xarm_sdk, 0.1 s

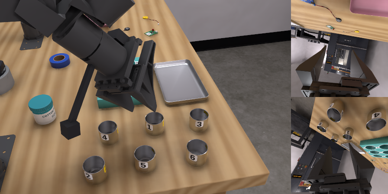R 368 -287 106, 61 16 -78, -68 60 -41, 53. L 352 300 109, 83 -20 -51, 22 98 -2, 75. Camera 330 -669 439, 10 77 -63, 99 -16 -4
right.set_servo_cartesian([368.1, -287.3, 106.3, -152.2, 28.6, -117.2])
right.set_gripper_position(603)
left.set_servo_cartesian([351.9, 299.6, 108.9, -177.4, 59.0, 169.6])
left.set_gripper_position(850)

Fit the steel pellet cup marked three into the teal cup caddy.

right.set_servo_cartesian([392.2, -280.6, 106.1, -154.7, 25.0, -112.7])
right.set_gripper_position(501)
